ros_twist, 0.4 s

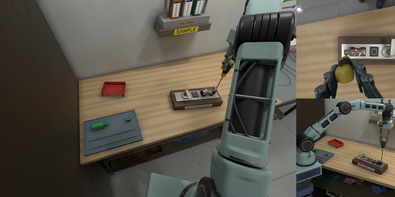R 661 -122 273, -3 -4 -100, -56 83 -1, 31. Base. Head 12 51. Camera -6 151 736, 61 13 -78, 21 -98 0

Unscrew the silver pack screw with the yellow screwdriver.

twist: {linear: {x: 0.002, y: -0.002, z: 0.001}, angular: {x: 0.00, y: -0.01, z: -0.59}}
gripper: {position: 0.000}
cmd_vel: {linear: {x: 0.000, y: 0.000}, angular: {z: 0.000}}
head: {pan: 0.00, tilt: 0.00}
